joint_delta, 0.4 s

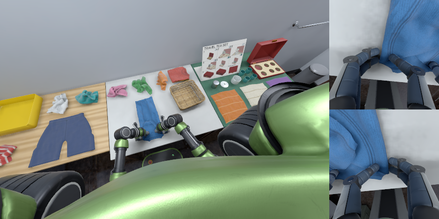R joints -20 -22 112 40 -73 110, 313 -59 799, 0 6 -100, -12 -99 -6, 21, tips 0 -20 145, 12 18 147, -12 19 147. L joints -12 -23 113 41 -77 104, 315 91 799, 1 -5 -100, 12 -99 5, 21, tips 0 19 145, 12 -19 147, -12 -19 147. Torso joints 673. Base. Camera 90 -17 1658, 42 -12 -90, -27 -96 0

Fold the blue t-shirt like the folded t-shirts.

R489504496497506509483t500508500i500490500m500491500 L488503497497508510483t500492500i500510500m500510500
